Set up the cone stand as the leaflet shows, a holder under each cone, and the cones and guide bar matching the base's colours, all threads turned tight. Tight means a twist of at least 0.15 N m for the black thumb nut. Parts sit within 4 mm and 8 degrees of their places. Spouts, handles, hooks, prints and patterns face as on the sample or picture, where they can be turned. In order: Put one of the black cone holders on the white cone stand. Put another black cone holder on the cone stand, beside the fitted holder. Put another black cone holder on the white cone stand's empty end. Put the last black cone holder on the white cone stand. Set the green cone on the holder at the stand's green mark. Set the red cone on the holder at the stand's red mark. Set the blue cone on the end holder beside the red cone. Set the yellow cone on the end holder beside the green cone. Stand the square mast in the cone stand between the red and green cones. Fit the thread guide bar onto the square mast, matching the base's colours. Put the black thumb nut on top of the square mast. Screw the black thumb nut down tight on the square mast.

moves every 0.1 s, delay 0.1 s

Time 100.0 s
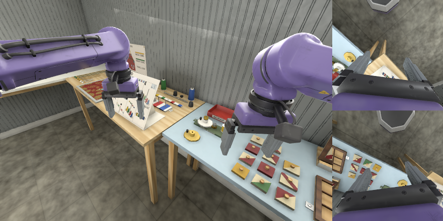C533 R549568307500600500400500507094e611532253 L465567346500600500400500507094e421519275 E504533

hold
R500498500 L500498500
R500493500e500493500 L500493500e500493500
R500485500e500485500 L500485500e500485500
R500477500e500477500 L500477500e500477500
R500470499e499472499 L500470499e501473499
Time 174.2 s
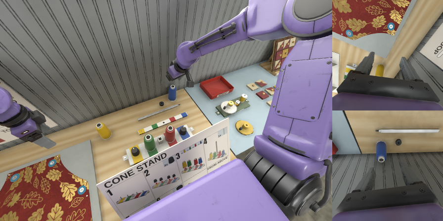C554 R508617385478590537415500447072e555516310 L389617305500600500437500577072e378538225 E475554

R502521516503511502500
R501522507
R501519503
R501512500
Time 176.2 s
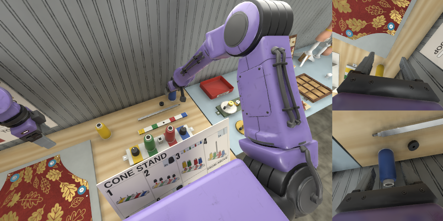C554 R509643390481588542409500458072e542528320 L389617305500600500437500577072e378538225 E475554

R500500500500500500460
R500500500500500500460
R500500500500500500460
R500500499500500500490
R500500500500500500490
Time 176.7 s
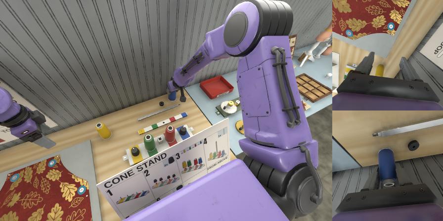C554 R509643390481588542409500458044e542528320 L389617305500600500437500577072e378538225 E475554

R500500500500500500490
R500500500
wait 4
R500494500
R500488498500499500500
R501479491500494500500
R502475483500487500500
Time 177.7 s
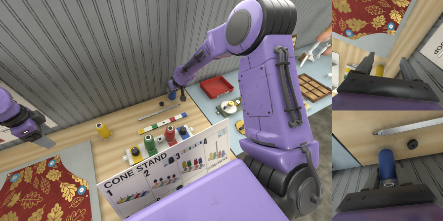C554 R509640389480589542410500457044e544526318 L389617305500600500437500577072e378538225 E475554

R504474475500481501500
R504479471500478501500
R505484468500476500500
R505487468500476500500
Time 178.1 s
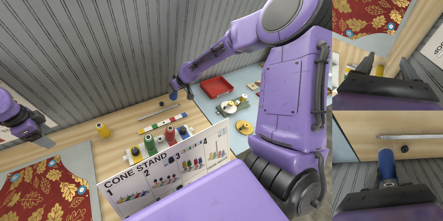C554 R510632380470588536422500437044e559521315 L389617305500600500437500577072e377538225 E475554

R504487468500476500500
R504487468500476500500e558510490
R505487467500475500500e556514489
R506488467500476500500e554518488
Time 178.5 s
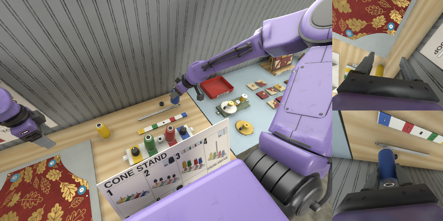C554 R512628371463588528440500420044e573522312 L389617305500600500437500577072e378538225 E475554

R506488467499476500500e549519487
R505488467499476500500
R505488467499476500500
R506488467500476500500
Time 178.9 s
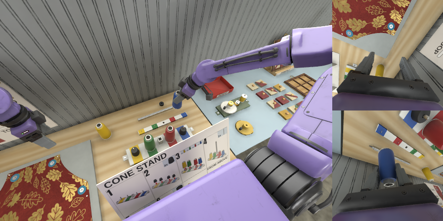C554 R514624358455588515469500405044e593529306 L389617305500600500437500577072e378538225 E475554

R507488467500476500500
R507488467500476500500e529523486
R506490470499478500500e532538491
R504492473499481500500e539569495
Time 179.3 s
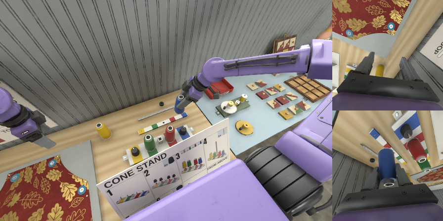C554 R516619347453588502496501400044e604537301 L389617305500600500437500577072e378538225 E475554

R505493478499484500500e534579498
R506493478500484500500e525577497
R508492475500481499500e516561495
R508494470500478499500
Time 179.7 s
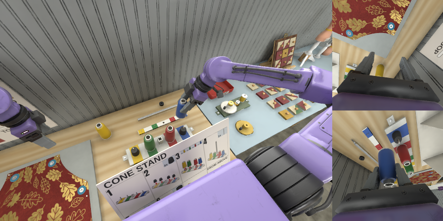C554 R517617339453588493517501401044e614562300 L389617305500600500437500577072e377538225 E475554

R508498467499477499500
R507506473499481500500e504525495
R506514480499487500500e503514497
R504520489499493500500
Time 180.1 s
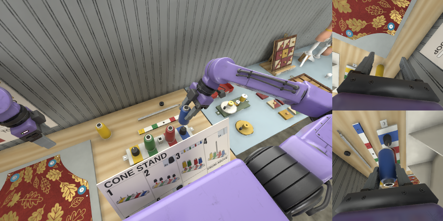C554 R519618330456588482539501408044e616573298 L389617305500600500437500577072e378538225 E475554

R502520495
R500513499
R500507500
hold
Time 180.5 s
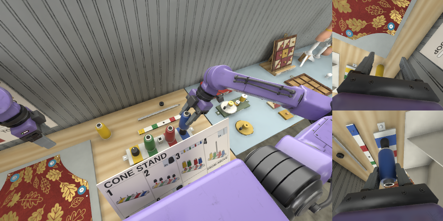C554 R520623329457588480541500409044e616573298 L389617305500600500437500577072e378538225 E475554

hold
hold
R500503500
R500508500
R500514500
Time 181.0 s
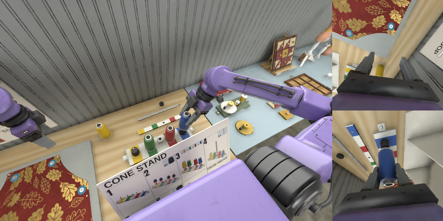C554 R520624329457588480541500409044e616574298 L389617305500600500437500577072e378538225 E475554

R500518500
R500523500
R500528499
R500527500
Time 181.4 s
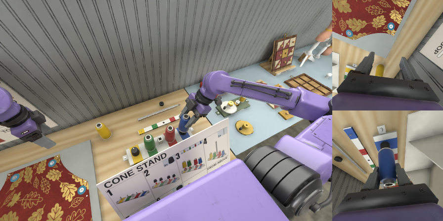C554 R520630329457588480541500409044e616572298 L389617305500600500437500577072e378538225 E475554

R500524500
R500518501
R501514500
R500508500
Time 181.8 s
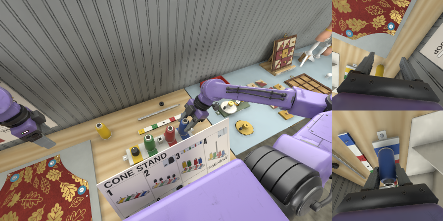C554 R520638329457588480541500409044e615569300 L389617305500600500437500577072e378538225 E475554

hold
hold
hold
hold
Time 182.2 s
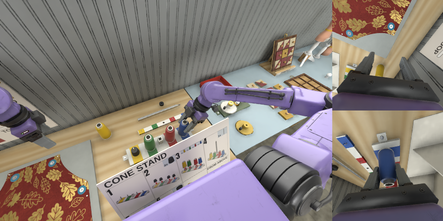C554 R520640329457588481541500409044e614569301 L389617305500600500437500577072e378538225 E475554

R500501500500500500515 L504500503
L510500507500502500500
L520499514500504500500
R500499500 L530499520500507500500
R500494500 L541498527500509500500
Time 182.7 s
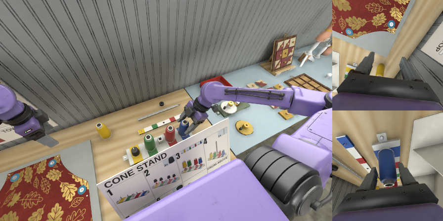C554 R520640329457588481541500409059e615569301 L393617308500600500439500579072e380537230 E475554

R500488500 L549498532500511500500e519495539
R501477503501500499500 L553500535500511500500e522498543
R501467508501500497500 L553502535501511500500
R502459520503500494500e492478510 L549507532501511500500
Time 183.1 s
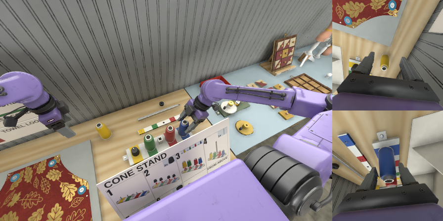C554 R520637329458588481541500409059e615570300 L407616317500600499447500585072e385535240 E475554

R503458532505500489500 L542512528501510499500
R504464544507500485500 L529518519
R505471552508499482500 L516521511
R505479557508500481500 L505521504500501500500
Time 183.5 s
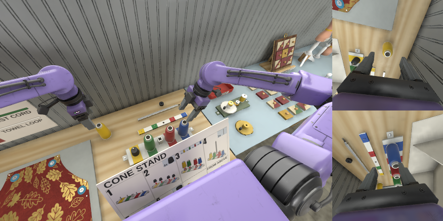C554 R521623338467593485541500409059e610559304 L422619327500600500457500590072e392537253 E475554

R505485557509500481479 L500517501
R504491553509500483500 L499511500
R504495546508500485500e462479518
R504498534506500489500
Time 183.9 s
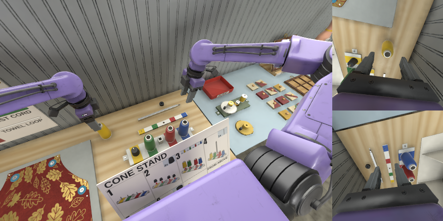C554 R523617359491599495541500409038e592539314 L423626328500600500458500591072e394539256 E475554

R503499522504500492500
R502500512
hold
hold
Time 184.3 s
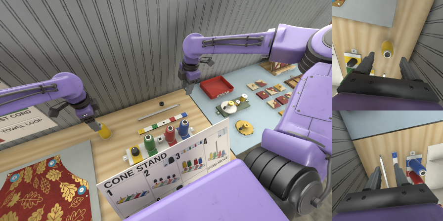C554 R524616367500600499542499409038e587538317 L423626328500600500458500591072e394539256 E475554

R501500500
hold
L500501500
L500505500
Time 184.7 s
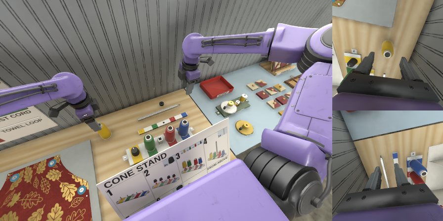C554 R524617367500600500542500409038e587538317 L423626328500600500458500591072e394539256 E475554

L500512499
L500523499e497512505
L500531499
L500534499
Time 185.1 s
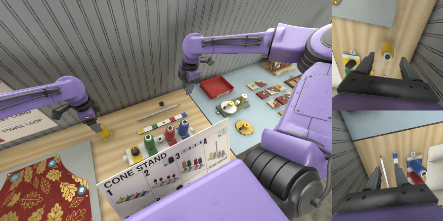C554 R524617367500600500541500409038e587538317 L423632327500600500458500591072e393542258 E475554

L500532499
L500526499
L500518500
L500510500
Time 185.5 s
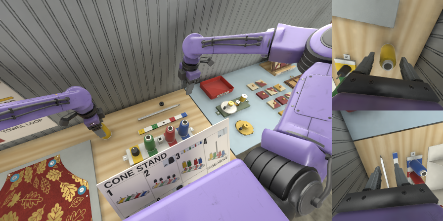C554 R524617367500600500542500409038e587538317 L423642327500600499458500591072e394547260 E475554

hold
hold
hold
L500500500500500500460
L500500500500500500460
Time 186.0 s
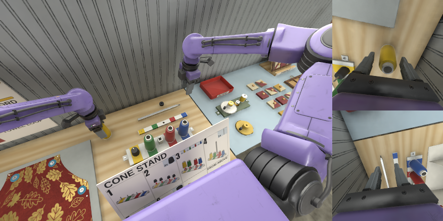C554 R524617367500600500541500409038e587538317 L423643327500600500458500591072e394547261 E475554

L500500500500500500460
L500500500500500500490
L500500500500500500490
L500500500500500500490
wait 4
L500494499
L502487498
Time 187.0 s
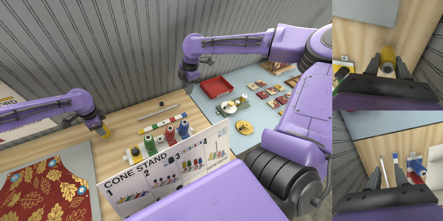C554 R524617367500600500542500409038e587538317 L423643327500600500458500591044e394547261 E475554

L510477494
L522469488e501480490
L535465480
L545465473
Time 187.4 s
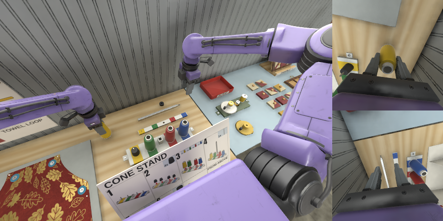C554 R524617367500600500542500409038e587538317 L426637326500600500458500591044e394543259 E475554

L550467469
L553469468e516471492
L554470468e518474494
L554473468
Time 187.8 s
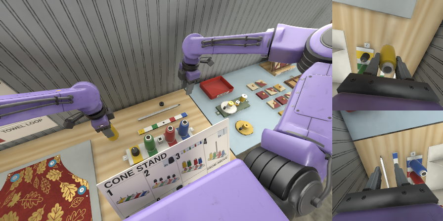C554 R524617367500600500542500409038e587538317 L444624315500600500458500591044e399531255 E475554

L551479470
L545487473
L533500481
L520511488
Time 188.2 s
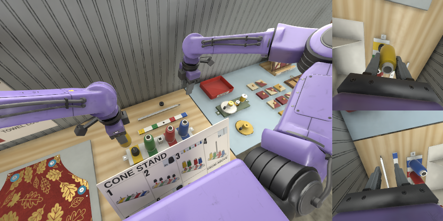C554 R524617367500600500542500409038e587538317 L460617305499600500458500591044e407524255 E475554

L509517495
L503517498
L500511499
hold
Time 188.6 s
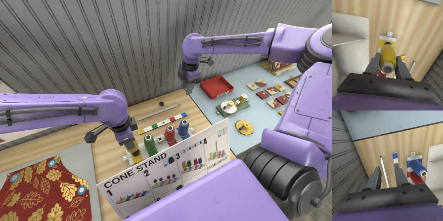C554 R524617367500600500542500409038e587538317 L464623303500600499458500591044e409525257 E475554

L500501500
L500500500
Le497503501
hold
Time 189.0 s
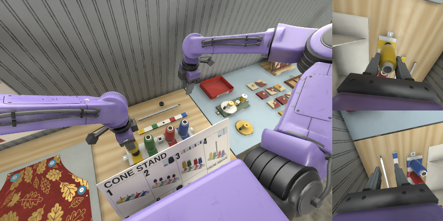C554 R524617367500600500542500409038e587538317 L464623303500600500458500591044e409525257 E475554

hold
hold
L500504500
L501509500
L500514500
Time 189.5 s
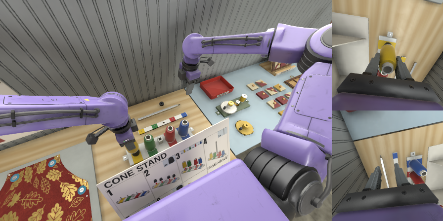C554 R524617367500600500541500409038e587538317 L464624303500600500458500591044e408526258 E475554

L500517500
L500523500
L500528500
L500528500
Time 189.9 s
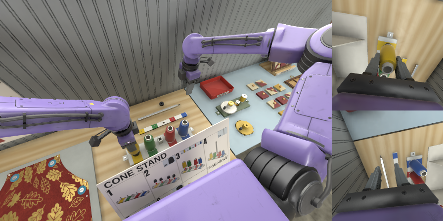C554 R524617367500600500542500409038e587538317 L464631303500600499458500591044e410529262 E475554

L500524500
L500518500e501510508
L500513500
L500507500
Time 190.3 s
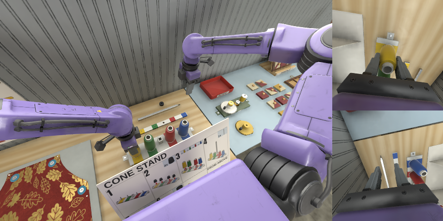C554 R524617367500600500542500409038e587538317 L464639303500600499458500591044e411533265 E475554

L500503500
hold
hold
R499500497501503499500 L500501500500500500516
R499501493501507498500
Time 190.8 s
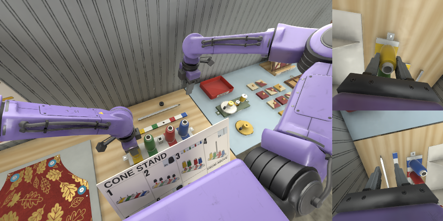C554 R524617367500600500541500409038e587538317 L464640303500600500458500591044e411533265 E475554

R498501487502513496500
R498502481502518494500 L500499499
R497502478502521493500 L500493499
R496503476501522493500 L498485499
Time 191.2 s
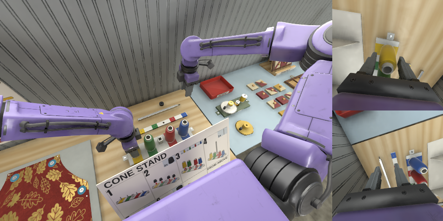C554 R523617362505600502527500404038e584533315 L464640303500600499458500591060e411533265 E475554

R496502476501522493500e484483496 L489474499
R496502475500523493500 L478465497
R497502475500523493500 L462462495
R496502475499523493500 L448465493e460490456
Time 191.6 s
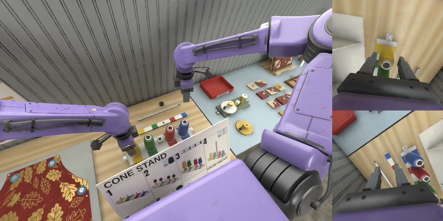C554 R522618354513599500501500400038e578527314 L460631303500600500458500591060e405528257 E475554

R496502474499523493500 L438472491500500500500e456497452
R495502474498523492500 L433478490e456503450
R496502474498522492500 L431483490e460507450
R496502474497522493500 L431486490e465511452
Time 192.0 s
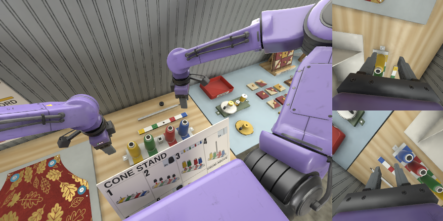C554 R521619345521598494474500404038e571521313 L440622300501600500458500591060e390528241 E475554

R496502474497522493500 L434489491
R496502474497523494500 L440491492
R496503474496523494500 L454493494
R495503474496523494500 L468495496
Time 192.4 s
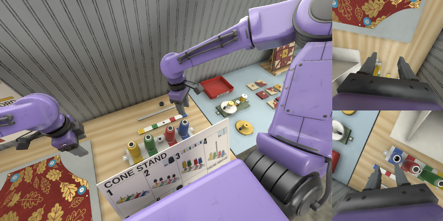C554 R520620337526595485449500414038e564518311 L418618297501600500458500591060e381532227 E475554

R495502474495522494500e487497499 L483497498
R495502474495522495500 L493499499
R495502474494523495500
R494502476494523496500
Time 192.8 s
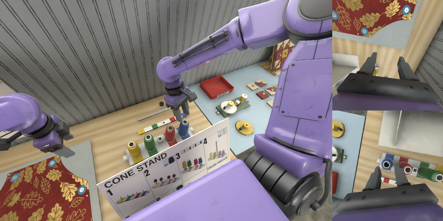C554 R518621328527592473428500430038e559517310 L412617296500600500458500591060e380533224 E475554

R493502479493523496500
R491502484493522497500
R490502490493522497500
R489502495493523497500
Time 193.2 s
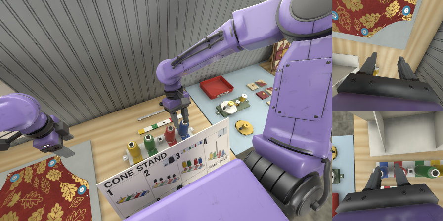C554 R515621321522589459412499452038e557517311 L412617296500600500458500591060e380533224 E475554

R488502501493523497500
R487502506493523497500e498511511
R486502512493522498500
R486502516493522499500
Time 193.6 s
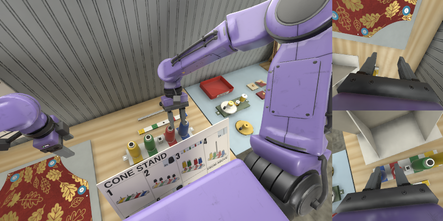C554 R511622321512584447403500477038e555520315 L412617296500600500458500591060e380533224 E475554

R485501518493523500500
R485501519493523500500
R484502519493523500500
R484502520493522501500
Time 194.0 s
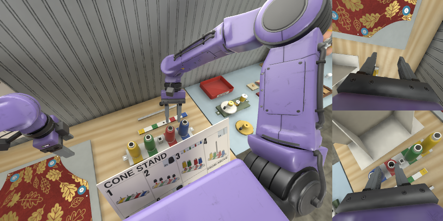C554 R506622327498579439400500504038e555525319 L412617296500600500458500591060e380533224 E475554

R483502520493523501500
R483502521493523502500
R483502521493523503500
R483501521494523504500
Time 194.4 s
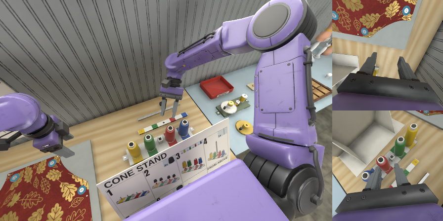C554 R501623333482574435404500527038e555529321 L412617296500600500458500591060e380533224 E475554

R483502521494523504500
R483502522495523505500
R483504522495523505500
R483504523495523506500
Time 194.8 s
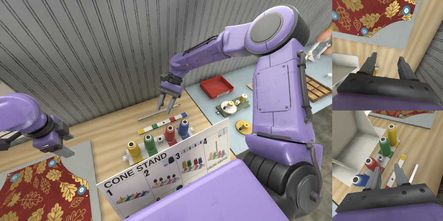C554 R494624342459568439416499555038e559535325 L412617296500600500458500591060e380533224 E475554

R484506523495523505500
R484507523495522506500
R484510524495523505500
R484514524495523505500
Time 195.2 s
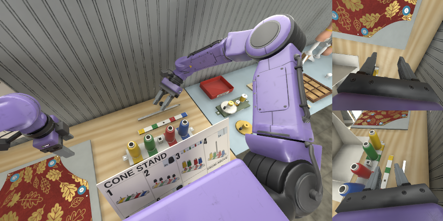C554 R489626350440561448434498575038e562540327 L412617296500600500458500591060e380533224 E475554

R485521523495522505500
R486528521496519505500
R490531515497514504500
R495531508
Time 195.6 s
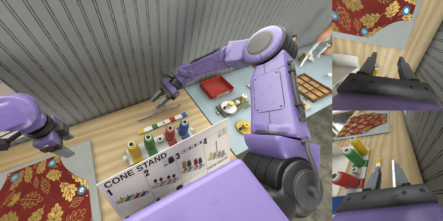C554 R484633357425554461454500589038e563548330 L412617296500600500458500591060e380533224 E475554

R498526503500504501500
R499520500
R500511500
hold
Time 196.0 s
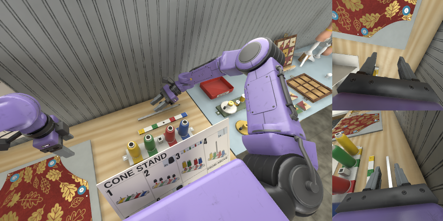C554 R483642359423553465458500591038e562553332 L412617296500600500458500591060e380533224 E475554

R500501500
hold
hold
hold
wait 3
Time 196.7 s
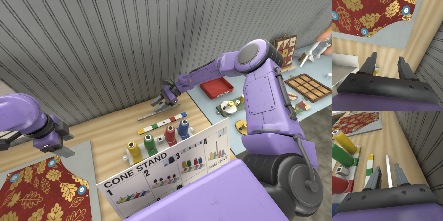C554 R483642359423553465458500591038e562554332 L412617296500600500458500591060e380533224 E475554

R500506499
R500512498
R501521498
R501525499
R501524500
